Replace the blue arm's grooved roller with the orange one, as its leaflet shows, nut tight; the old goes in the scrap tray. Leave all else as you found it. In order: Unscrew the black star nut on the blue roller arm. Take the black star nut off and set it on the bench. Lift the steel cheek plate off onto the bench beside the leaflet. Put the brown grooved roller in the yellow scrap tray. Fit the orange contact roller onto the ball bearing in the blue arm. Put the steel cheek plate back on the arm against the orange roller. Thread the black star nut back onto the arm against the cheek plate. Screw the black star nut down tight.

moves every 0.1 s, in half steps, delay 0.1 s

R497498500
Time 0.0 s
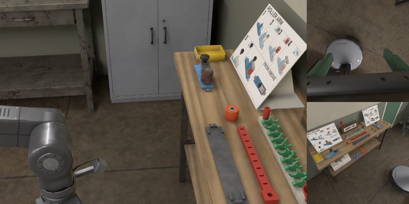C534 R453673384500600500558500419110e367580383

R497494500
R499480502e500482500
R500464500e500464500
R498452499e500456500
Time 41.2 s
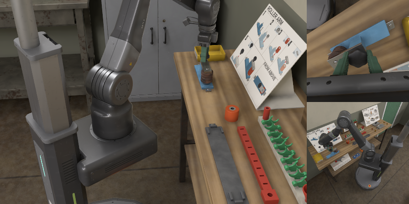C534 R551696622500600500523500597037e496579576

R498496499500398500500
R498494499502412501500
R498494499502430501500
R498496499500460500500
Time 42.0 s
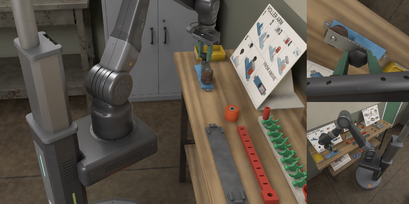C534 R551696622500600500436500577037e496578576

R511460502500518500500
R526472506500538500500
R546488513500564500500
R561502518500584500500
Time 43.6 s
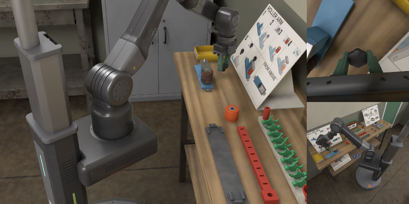C534 R573712629500600500571501571037e514595587

R498508499
R498520499
R498524499501500498500
R498522499501500498514
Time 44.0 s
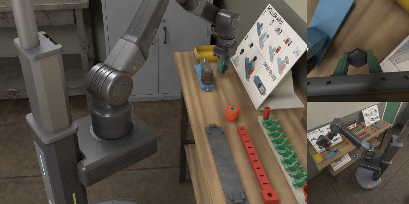C534 R573715629500600500570500571037e514596588

hold
R500502497
hold
hold
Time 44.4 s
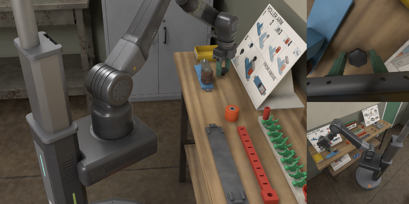C534 R573718629500600500570500571051e515598589

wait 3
R498478499500510500503
R498454499500520500500
R498430499500530500500
R497414497500540500500
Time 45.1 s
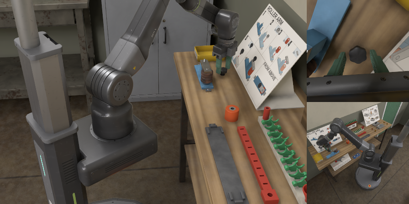C534 R573713629500600500576500565054e514595588

R489412491500544500500
R476422482500546500500
R454448468500542500500
R434472454500536500500
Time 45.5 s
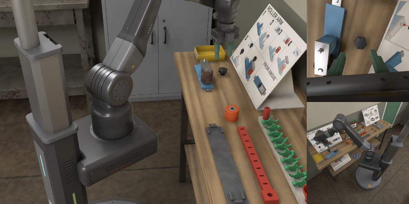C534 R570695627500600500593500537054e507586580

R427490450500532500500
R431504451499528502500
R451524466499520502500
R472540481500510500500
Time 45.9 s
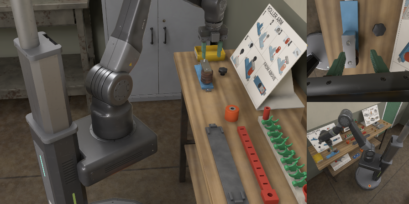C534 R555692617501600500599499513054e497577572

R487542491500504500500
R495534496500502500460
R500520497500500500460
R500504497500498500460
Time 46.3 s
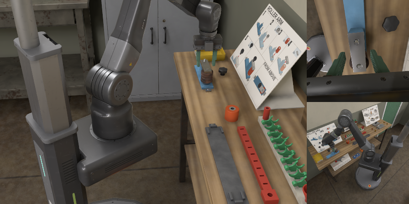C534 R551701615501600500600499507054e498578574

hold
R498498499500500500466
hold
hold
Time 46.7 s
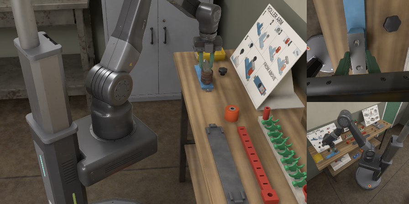C534 R551701614500600500600500508032e498578575

hold
R498484499
R498468499
R500458497
R501454496
R515460489
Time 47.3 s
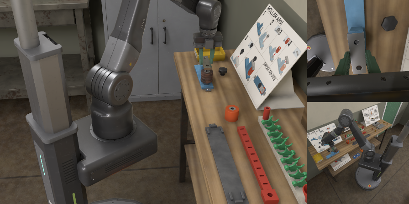C534 R551696615500600500600500508032e496576572

R531472479
R556488466
R574500453
R582508447
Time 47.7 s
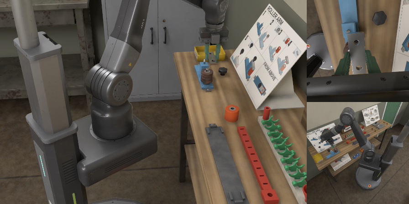C534 R559690610500600500600500508032e498575568

R577514450
R554534465
R531556479
R512574492
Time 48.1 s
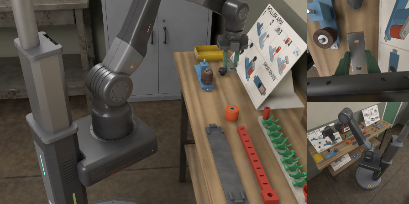C534 R575695600500600500600500508032e509580567

R501578496
R497562497
R496540499
R497518500
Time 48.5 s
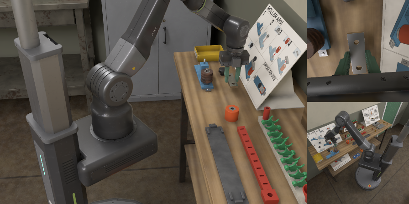C534 R577711599500600500600500508032e516587572

hold
hold
R498506499
R498518499
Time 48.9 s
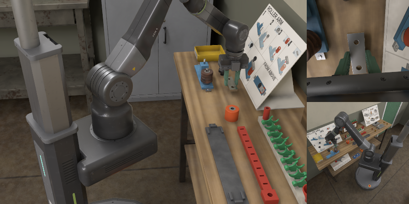C534 R576714599500600500600500508032e517588573

R498520499
R498518499502500501516
R498510499
hold
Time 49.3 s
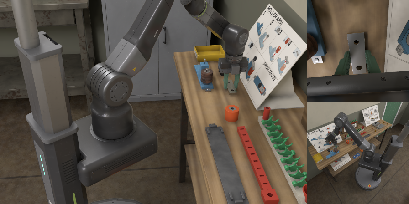C534 R576718599500600500600500508032e519591575

hold
hold
hold
hold
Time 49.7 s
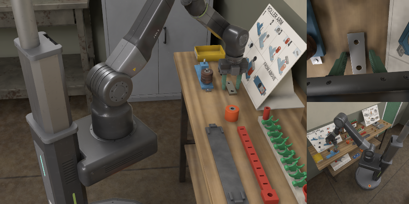C534 R576719599500600500600500508048e520591575

hold
R498480499
R498456499
R498430499
R497416500
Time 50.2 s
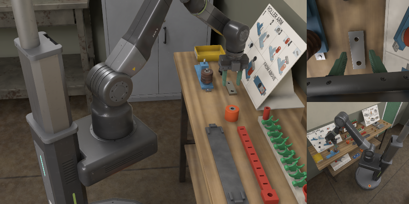C534 R576712599500600500600500508048e518588573

R490416502
R479428506500500500525
R454452513
R431476520
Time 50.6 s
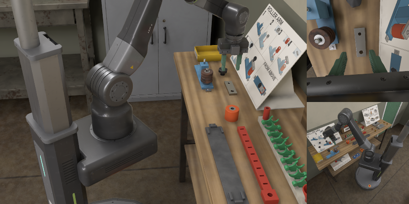C534 R573695600500600501600500508049e509580568

R417492523
R417502523
R433520519
R457538513
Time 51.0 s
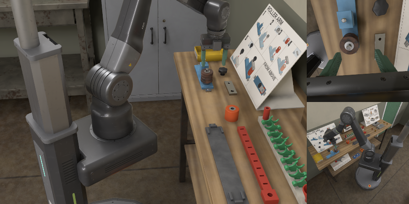C534 R556695606500600501600500508073e498575567

R480554504
R494558500
R498550499500500500500
R498536499
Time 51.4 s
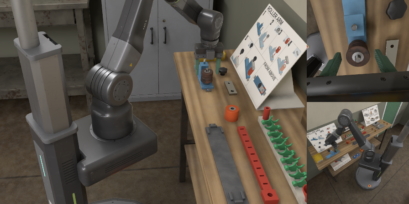C534 R552707607500600500600500508073e500578572

R497518497
hold
hold
R500498497500500500460
R501498498500500500460
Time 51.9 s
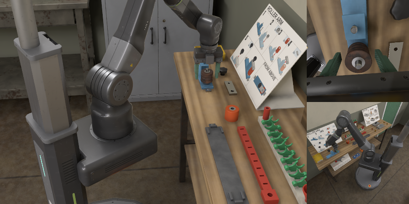C534 R552710607500600500600500508073e502580575

R500498500500500500460
hold
R498498499500500500460
R498498499500500500490
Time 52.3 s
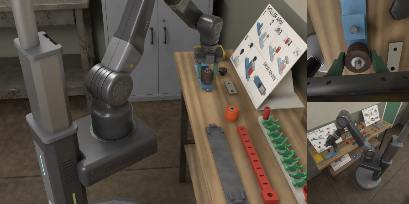C534 R552710607500600500600500508050e502580575

R498498499500500500490
R498498499500500500490
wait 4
R500480497
R500462497
R498450499
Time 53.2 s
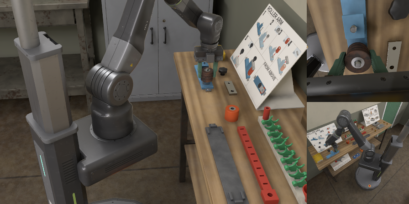C534 R552707607500600500600500508050e501580574

R498446499
R498440499
R499440502
R503446515
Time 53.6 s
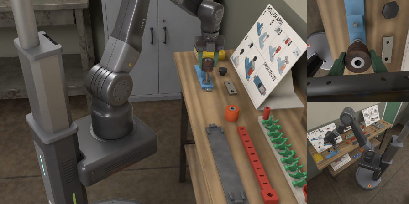C534 R552695607500600500600500508050e496575569

R506456536
R509474563
R512490584
R515500597
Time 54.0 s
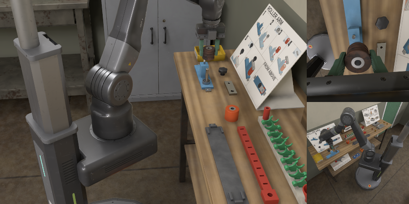C534 R554688618500600500600500508050e494574569

R516500601
R516498601
R516498601
R516498601
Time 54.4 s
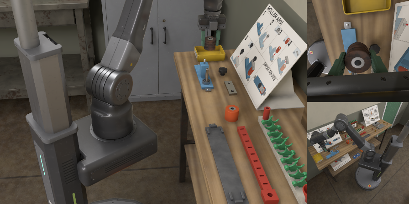C534 R558688640500600499600500508050e499583583

R516500601
R515506597
R515516590
R511538567
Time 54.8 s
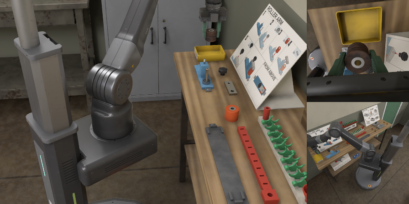C534 R562689663500600499600500508050e503596597

R508556543
R503552521
R500536506
R500518497
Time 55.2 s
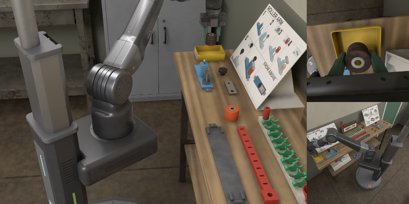C534 R563700672500600500600500508050e506608606

hold
hold
hold
R500518497
R500538497
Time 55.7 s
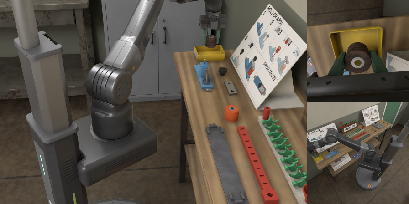C534 R563702672500600500600500508050e506609606

R500548497
R500546497
R500536497
R500524497501500498516
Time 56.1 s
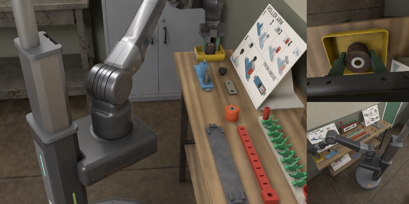C534 R563713672500600500600500508050e508614609

R498510496
hold
hold
hold
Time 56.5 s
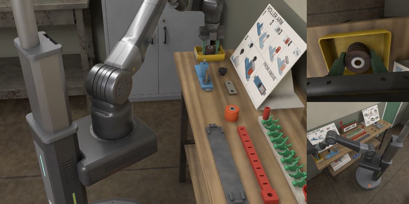C534 R563715672500600500600500508060e508615609

hold
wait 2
R501478498
R501456498
R500432497
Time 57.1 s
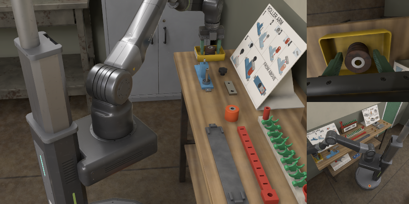C534 R563714672500600500600500508066e508614609

R498418496
R499418486
R500432469
R503458442
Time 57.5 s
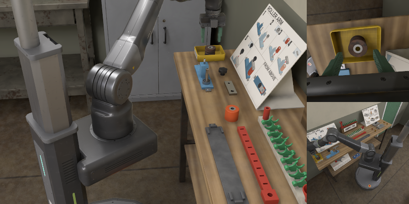C534 R563698671501600500600499508066e505607605

R503480416
R506492395
R506496379
R506498373
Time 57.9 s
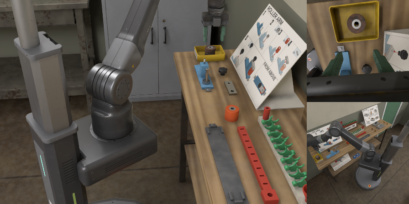C534 R564692654501600501600499508066e504594594

R506498373
R504498375
R504498375
R504498375
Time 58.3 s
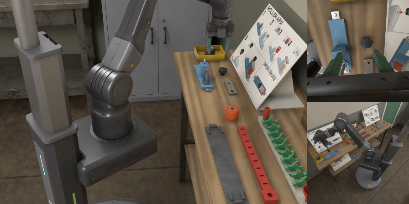C534 R565692626500600501600499508066e503583578

R506498373
R507498375
R506498376
R503498376
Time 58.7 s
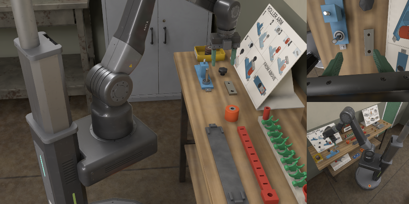C534 R567692598500600501600500508066e502575564

R504498375
R506500376
R505500378
R504504388
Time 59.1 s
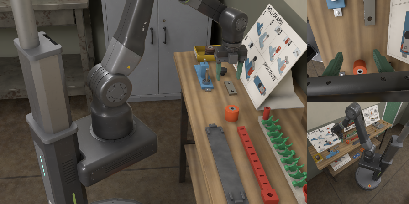C534 R568692571500600501600500508066e501571551

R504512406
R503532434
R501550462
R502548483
